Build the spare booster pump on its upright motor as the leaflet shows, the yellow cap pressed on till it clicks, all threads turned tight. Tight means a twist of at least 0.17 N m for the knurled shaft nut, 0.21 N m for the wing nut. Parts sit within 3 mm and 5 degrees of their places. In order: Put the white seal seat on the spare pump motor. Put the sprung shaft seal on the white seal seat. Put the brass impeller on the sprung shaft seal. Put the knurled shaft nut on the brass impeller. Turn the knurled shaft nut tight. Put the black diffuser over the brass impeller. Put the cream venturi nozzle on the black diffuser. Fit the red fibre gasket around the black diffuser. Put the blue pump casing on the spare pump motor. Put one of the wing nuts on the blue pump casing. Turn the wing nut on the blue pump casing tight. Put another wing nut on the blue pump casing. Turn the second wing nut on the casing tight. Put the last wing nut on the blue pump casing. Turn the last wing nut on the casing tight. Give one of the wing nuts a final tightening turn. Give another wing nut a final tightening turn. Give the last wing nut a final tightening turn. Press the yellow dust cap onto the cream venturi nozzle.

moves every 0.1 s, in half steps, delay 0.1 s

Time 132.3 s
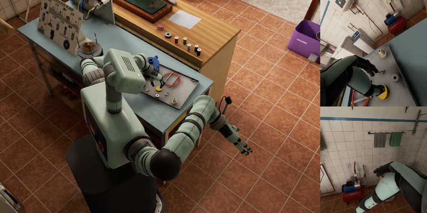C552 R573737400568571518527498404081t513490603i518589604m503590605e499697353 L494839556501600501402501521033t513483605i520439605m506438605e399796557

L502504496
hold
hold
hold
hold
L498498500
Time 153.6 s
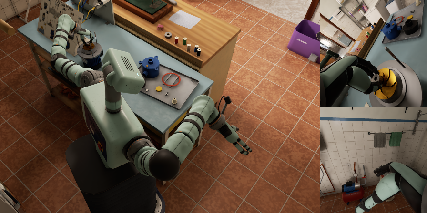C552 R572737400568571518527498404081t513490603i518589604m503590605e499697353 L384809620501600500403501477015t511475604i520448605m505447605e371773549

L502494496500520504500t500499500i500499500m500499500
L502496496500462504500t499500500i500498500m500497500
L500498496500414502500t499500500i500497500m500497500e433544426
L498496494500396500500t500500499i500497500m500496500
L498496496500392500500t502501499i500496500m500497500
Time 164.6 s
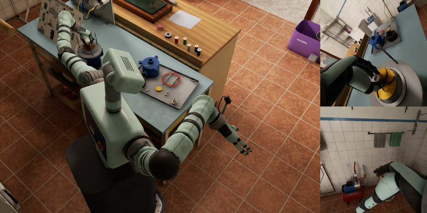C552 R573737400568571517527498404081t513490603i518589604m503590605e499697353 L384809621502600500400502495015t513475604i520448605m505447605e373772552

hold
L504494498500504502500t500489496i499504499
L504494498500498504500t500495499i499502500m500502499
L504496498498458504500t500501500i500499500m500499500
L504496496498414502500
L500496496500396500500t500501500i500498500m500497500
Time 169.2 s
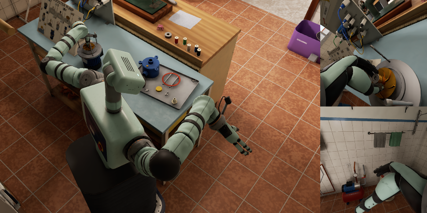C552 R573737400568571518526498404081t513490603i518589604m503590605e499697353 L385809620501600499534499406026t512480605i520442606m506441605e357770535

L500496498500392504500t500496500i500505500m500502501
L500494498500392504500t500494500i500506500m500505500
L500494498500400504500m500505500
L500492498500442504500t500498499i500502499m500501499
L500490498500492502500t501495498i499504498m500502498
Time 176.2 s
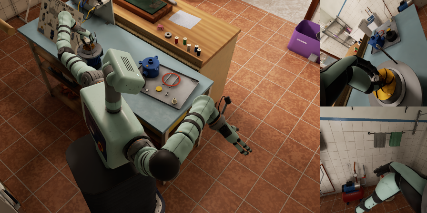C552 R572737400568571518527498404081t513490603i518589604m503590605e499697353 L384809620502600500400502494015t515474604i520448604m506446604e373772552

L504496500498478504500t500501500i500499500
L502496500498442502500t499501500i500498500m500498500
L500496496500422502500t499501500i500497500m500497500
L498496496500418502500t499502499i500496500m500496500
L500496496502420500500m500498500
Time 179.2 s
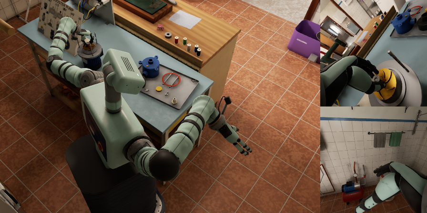C552 R572737400568571517526498404081t513490603i518589604m503590605e499697353 L384809620499600500431499428025t518480604i520442605m505442605e357774533

L500496498502422498500t496495500i500507500e476474471
L502496498502452498500i500504500m500505500
L502496498500490500500t500501500i500505500m499500500
L500498498498536500500t501492498i499503499m500504498
L500498498498578500500t502482494i498507497m500508496
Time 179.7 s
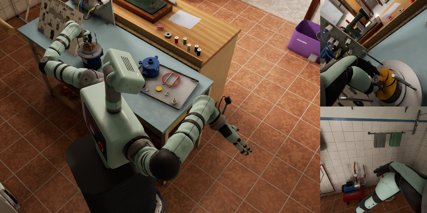C552 R573737400568571518527498404081t513490603i518589604m503590605e499697353 L385809620500600500464500407017t512477605i520448606m505445606e355771530

L500496498500598500500t503474489i498511495m500513494e537528546
L500496500502604498500t501475489i498512495m499512495
L502496500500604498500t498476490i498513495
L504496500500600500500
L504494500500568502500t493477491
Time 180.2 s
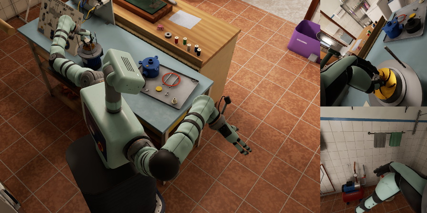C552 R572737400568571518527498404081t513490603i518589604m503590605e499697353 L384810621501600500404501473012t520472603i520448605m504449604e369772548

L502494498500526502500m501509496
Lt489478491
Lt487478490
Lt488481492i499510496m501508496
L502494496500504500500t495492498i500504499m501503499
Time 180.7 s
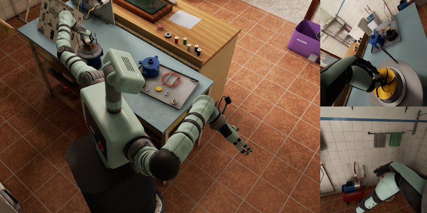C552 R572737400568571518527498404081t513490603i518589604m503590605e499697353 L384810621500600500400500493010t522472604i520448605m504449605e373771551

L502494496500506500500t501500500i499500500m500500499
L504496496498478502500t500501500i499499500m500499500
L504496496498442502500t499502500i500498500m500498500
L500496494500424500500t499501500i500497500m500497501
L498496496502420498500t499504500i500495500m500495500
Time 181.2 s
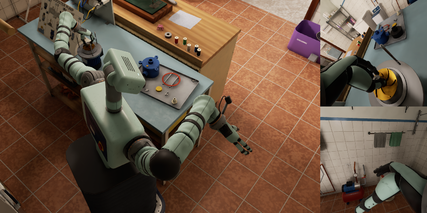C552 R573737400568571517527498404081t513490603i518589604m503590605e499697353 L385809621499600499406499467015t523475604i520446605m504448604e364773542

L498496498502418498500t495506500i500495500m501494500
L500496498502418500500t490500500i500500501m502501500
L500498498502420500500t491496501i500507501
Re500498500 L502498498502422498500i500509500e482494473
L502496498502450498500t498498500m500499500
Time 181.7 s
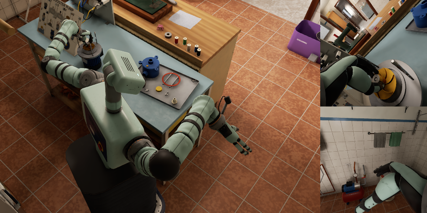C552 R573737400568571517526498404081t513490603i518589604m503590605e499697353 L384809620500600500456500410018t513476605i520446606m505445605e354771530

L500496498500490500500t501492498m500504499e502512500
L498498498498538500500t504482494i499507497m499509497
L498498498500578500500t504480493i498509496m499510496
L500496500500598500500t503480492i498510496m500510496
L502496500500604500500t501478491i498512496m500511495
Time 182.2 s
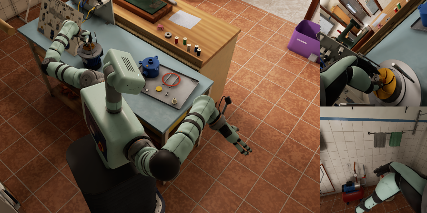C552 R573737400568571518527498404081t513490603i518589604m503590605e499697353 L384809620500600499435500424014t516473604i520448605m504446605e359775535

L502496500500602500500t498477490i498513495m500511495
L504496500500600500500
L502494498502568500500t493479491
L500492500502526502500t491480491
Lt489481491
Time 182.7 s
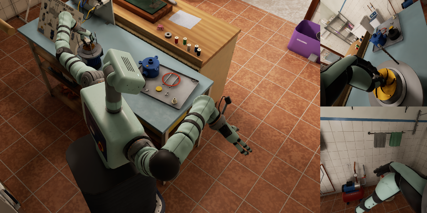C552 R573737401568571518527498404081t513490603i518589604m503590605e499697353 L385810620501600501400501493008t523470603i520450604m504449604e372771551

hold
Lt489484493i499509497m500508497
L500494500498502502500t495493498i499504499m500504499
L502494498498504502500t500501500i500499500m500500499
L502494498498474500500m500499500
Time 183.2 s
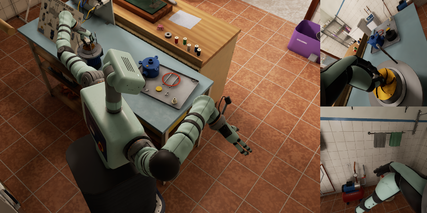C552 R573737400568571518527498404081t513490603i518589604m503590605e499697353 L385810620500600500400500496009t523470603i520449605m504448604e373771552

L500496498500434500500t500501500i500498500m500498500
L498494496500414502500t499501500i500497500m500498500
L498494496500410500500t489503501m502499501e443516429
L500496498502410500500t489503501m502502501
L500498498502412500500t491499500m501499500
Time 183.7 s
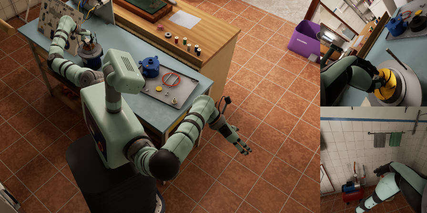C552 R572737400568571517526498404081t513490603i518589604m503590605e499697353 L384809620500600499425499434016t519475604i520446605m505446605e358774534

L502498498502444498500t499486496i499505499m500505498
L500498498502486498500t504475491i499511497m499510495
L500498500500530500500t506472488i498512496m499514494
L500498500500566500500t506473488
L500498502500582500500t505473488i498512496m499515494
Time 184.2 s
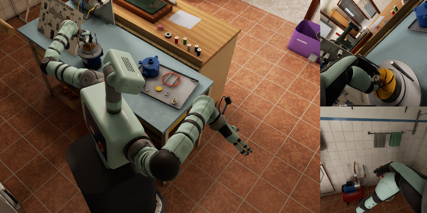C552 R573737400568571518527498404081t513490603i518589604m503590605e499697353 L384809620500600500436500423013t516472604i520448604m505446605e357774534

L502496502500584500500t503474488m499514494
L504496500500584500500i498514495m500512494
L504496498500582502500t497476489m500510495
L502496496500556502500
L502494496500522502500
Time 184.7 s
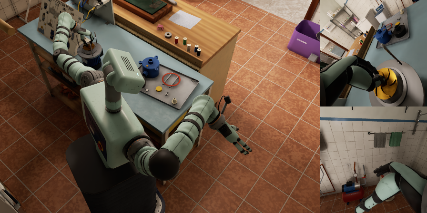C552 R573737401568571517527498404081t513490603i518589604m503590605e499697353 L385810621501600500401501489007t526469603i518448605m504451603e372770551

Lt491480491m501506497
L500494494t490480491
Lt490479490i499515494
Lt491481492i499513495m500505497
L500494494500504502500t496492498i500505499m500502499
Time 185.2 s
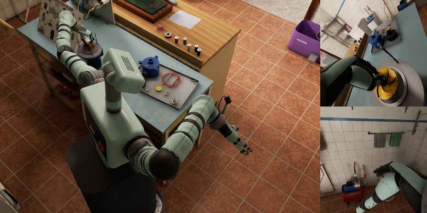C552 R573737401568571517527498404081t513490603i518589604m503590605e499697353 L385809621501600500400501494007t527469602i519448605m504451603e372770551

L499494492t500501500i500499500m500499500
L502496494498474500500
L502496494498436500500t500502500i499498500m500498500
L498496494500414500500t500501500i499497500m500497500
L498496496502408500500t490503502i501500501m502496502
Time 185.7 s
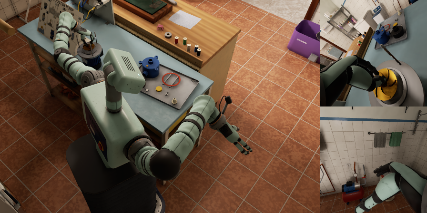C552 R573737401568571517527498404081t513490603i518589604m503590605e499697353 L385809621499600499407499464011t527472603i518446605m503449604e363773541

L498496498502408500500t486503502i502503501m502497502e452500437
L500496498502412498500t488503501i502504500m501498501
L502498498502444498500t494497499i500502499m500501499
L500498498502488500500t501484495i499506498m500508497
L498498500500530500500t504474490i498510496m500513495
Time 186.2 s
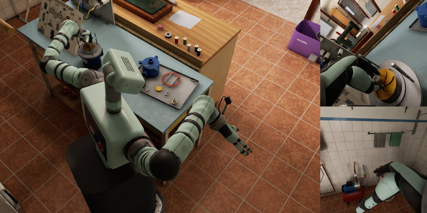C552 R573737400568571518526498404081t513490603i518589604m503590605e499697353 L385809620500600500450500413017t514475605i520448605m505444605e355771531

L500498500498566500500t504476491
L500496500500582500500t504475490i498511496m499513495
L500496502500586498500t502474488i498513495m499513494
L502496500500584500500t500474487
L504496498500582502500t496475488i498515495
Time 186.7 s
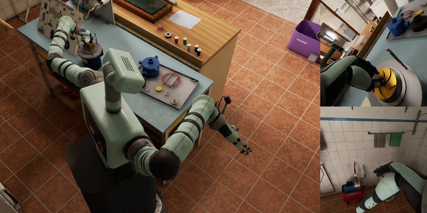C552 R572737401568571518527498404081t513490603i518589604m503590605e499697353 L384810621501600500408501462009t524470603i519448605m505449604e366772545

L502494496500556502500i498515494
L502492496500522500500t491477489m500508496
hold
L500492494
Lt491481492i499512495m501506497
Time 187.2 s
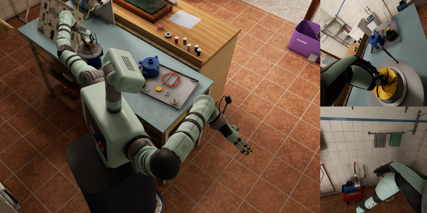C552 R573737401568571518527498404081t513490603i518589604m503590605e499697353 L384810621501600500400501494005t527468602i519448605m504451603e373770552

L500494496500502502500t496492498i499505499m501503499
L502492496500506502500t500501500i499500500m501500500
Lt500501500i499499500m500499500
Lt499501500i500499500m500498500
Lt499502500i500498500m499497500
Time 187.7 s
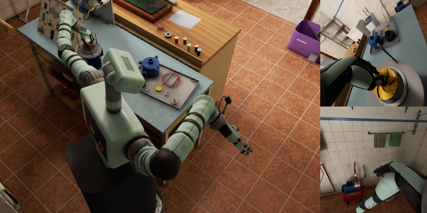C552 R573737401568571517527498404081t513490603i518589604m503590605e499697353 L385809621500600500400500497009t528470603i519446605m504450604e374769552

Lt498505500i500496500m499495500
Lt493511501i500494500m500490500
Lt489510502i501495500m501492501
L500498498t489507501m502496501
L500498498500480500500t492503501i501498500m501499501
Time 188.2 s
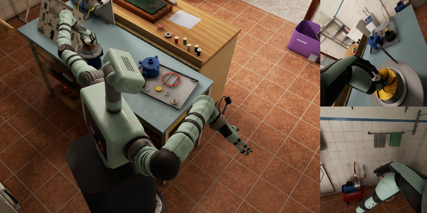C552 R573737400568571518527498404081t513490603i518589604m503590605e499697353 L385809621500600500400500497027t519480604i520440605m504440604e374769552

L500498496500442500500
L498496494500414500500t498501500m500499500
L496494494502402500500
L498496496502396500500t499500500
L500496498502396498500t499500500e460492444
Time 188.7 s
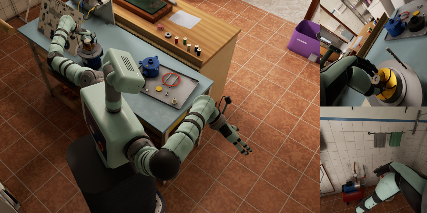C552 R572737400568571517526498404081t513490603i518589604m503590605e499697353 L384809621499600499424498434031t514482604i520439605m505439605e357770534

L502496500502398498500e478506461
L504498500502400500500e493520480
L502498500502406500500e502514498
L502494500502416500500
L500494500502440502500
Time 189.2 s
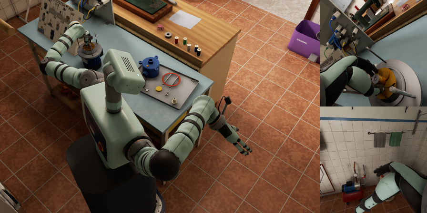C552 R573737400568571517527498404081t513490603i518589604m503590605e499697353 L384809621501600499508499400031t513482604i520439605m505439605e355771531

L500496498502474502500
hold
hold
Lt500495500i500505500m501504500
L500496498
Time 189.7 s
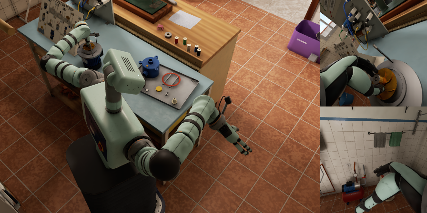C552 R573737400568571518527498404081t513490603i518589604m503590605e499697353 L384809621500600500527500404029t513481604i520440605m505440605e355769532

Lt500495500i500505500m500504500
Lt500496500i500505500m500504500
Lt500496500i500505500m500504500
Lt500501500i500505500m500504500
Li500501500m500505500
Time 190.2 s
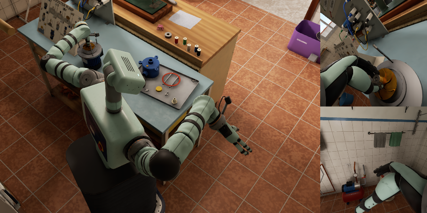C552 R573737400568571518527498404081t513490603i518589604m503590605e499697353 L384809621500600500527500404018t513478605i521447606m506446605e355769532

Lt501489497i499506498m500504498
Lt502477492i498511496m499509496
Lt503473490i497513495m499511495
Lt502479492i498510496m499508496
Lt502480493i498511496m500509496
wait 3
L500496498500530500500
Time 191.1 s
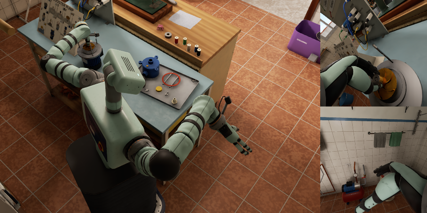C552 R573737400568571518527498404081t513490603i518589604m503590605e499697353 L384809621500600500527500404014t513475604i521449605m505447605e355769532

L500496498500562500500
L500496498500572500500t501478492
L500496498500572500500t500477491i497512496m500510496
L498496500500572500500t498476490e510524507
L500496500500572500500t496475489i498514494m500510495
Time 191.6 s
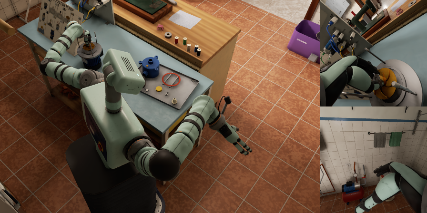C552 R572737400568571518527498404081t513490603i518589604m503590605e499697353 L384809621500600500470500405012t519473604i520448605m505449604e355775530

L500496500502570500500t493476489i498515494m500509496
L502494498502562500500t491474487i498517493m500510495
L502494498500538500500t488474488m500509496
hold
L500494496500502502500t485474488m500508496
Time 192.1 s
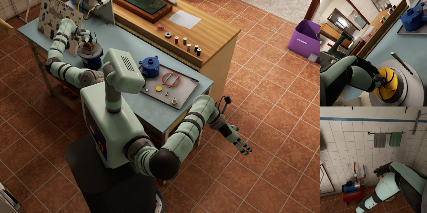C552 R573737401568571517527498404081t513490603i518589604m503590605e499697353 L384809621501600500428501431010t524472603i521448605m505451604e359777536

hold
Lt490480492i497512496m500506497
L502494496500498500500t495494498i499504499m500502499
L504494496500494500500t500501500i500499500m501500500
Lt500502500i500499500m501499500
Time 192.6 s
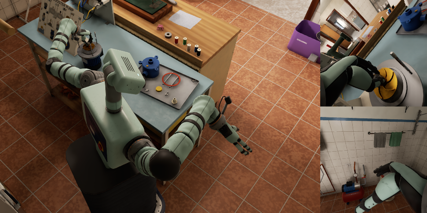C552 R573737401568571517527498404081t513490603i518589604m503590605e499697353 L384809621500600501429500429010t524472603i521448605m504450604e359777535

L502496496t500502500i500498500m501498500
Lt500502500i500498500m500497500
Lt498506500i500495500m500494500
Lt494508501i500494500m500491501
Lt492506501i499495500m501492501
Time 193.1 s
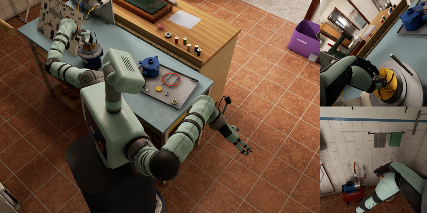C552 R573737400568571518527498404081t513490603i518589604m503590605e499697353 L384809621500600500430500429021t523477604i521443606m505444604e359777535

Lt492503501m501496501
L500492498t494501500
L502470498m500501500
L504444496504498502500t498502500i500498500m500499500
L515424491512494503500t499508500i500492500m500493500
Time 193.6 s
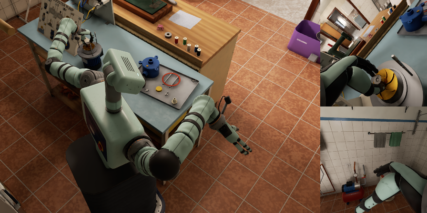C552 R573737401568571517527498404081t513490603i518589604m503590605e499697353 L384805621500600501430500428029t514481604i520439606m505439605e358774535

L529418488520490505500t499509500i500492500m500492500
L543434483524486504500
L553458481528484502500t500503500e488514477
L561480478528482500500
L569494476528478496500
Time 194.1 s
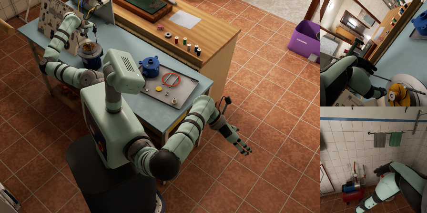C552 R573737400568571517526498404081t513490603i518589604m503590605e499697353 L395789618494597522440514422046t513490604i520431606m505431605e354774528

L578508471523478490500
L584518467521478487500
L586526462515478483500e522558503
L586530458509478481500
L583534457503480482500
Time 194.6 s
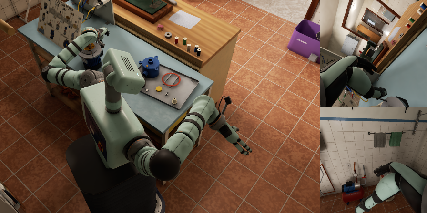C552 R573737400568571518527498404081t513490603i518589604m503590605e499697353 L418794610497592539461535415047t513490604i520431606m505431605e358787527

L581536453497480482500
L577540449489480483500
L575540449485482485500
L571542447481482487500
L569546446477480489500
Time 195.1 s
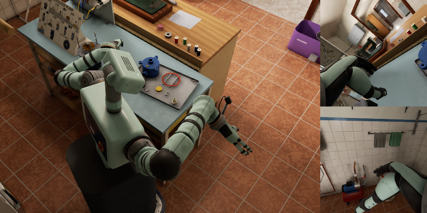C552 R573737400568571518527498404081t513490603i518589604m503590605e499697353 L440806597504594533483534407047t513490604i520431606m505431605e370799535

L567548444474480494500
L561548444470482498500e578544531
L555550448470482502500e581544521
L547548455472482506500
L534542468478488505500
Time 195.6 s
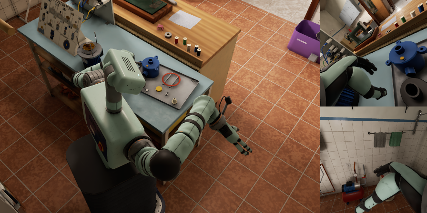C552 R573737400568571517527498404081t513490603i518589604m503590605e499697353 L457821581503599510503509400047t513490604i520431606m505431605e392812541

L519536481484494505500
L505520490
hold
hold
hold
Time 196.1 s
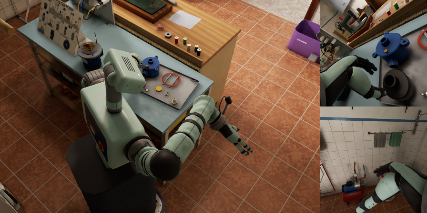C552 R573737400568571518527498404081t513490603i518589604m503590605e499697353 L461827577500600500507500400047t513490604i520431606m505431605e396815540

hold
hold
hold
L496496500
hold
hold
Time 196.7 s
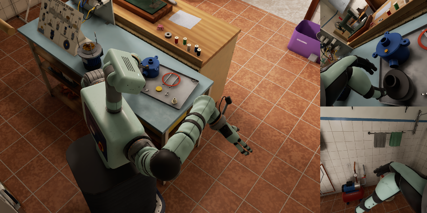C552 R573737400568571518527498404081t513490603i518589604m503590605e499697353 L461827578500600500507500400047t513490604i520431606m505431605e396814540

hold
L510518497
L520536499500498500500
L516540499
L506536498
L500532498
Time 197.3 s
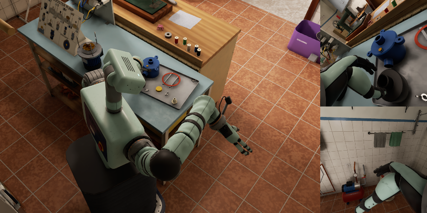C552 R573737400568571518527498404081t513490603i518589604m503590605e499697353 L464835578500600500508500400047t513490604i520431606m505431605e396815539

L498526498e488494503
L498514498e492494504
hold
hold
Lt500496500i500503500m500503500
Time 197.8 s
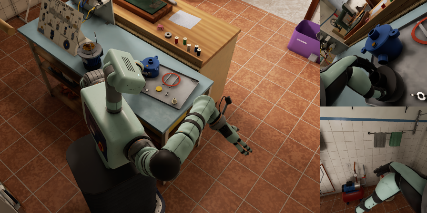C552 R573737400568571518527498404081t513490603i518589604m503590605e499697353 L464841577500600500508500400046t513490604i520431606m505431605e394815540

Lt500494500i500505500m500505500
Li500505500m500505500
Lt500495500i500505500m500505500
Lt500496500i500506500m500505500
Lt500496500i500506500m500505500
Lt500496500i500506500m500506500
